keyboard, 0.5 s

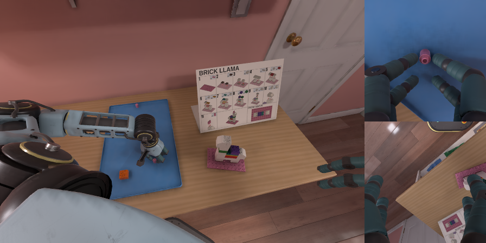R 356 324 78, 0 100 0, -88 0 48, 112, tips 19 -66 131, 19 66 131, -19 66 131, -19 -66 131. L -113 616 295, 2 100 5, -92 0 38, 19, tips 19 17 131, 19 -18 131, -19 -18 131, -19 18 131. Base. Camera 644, 0 79 62, 100 0 0

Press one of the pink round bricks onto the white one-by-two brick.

L> x1 thumb 0 3 2 index 0 -4 3 middle 0 -1 3 ring 0 1 3
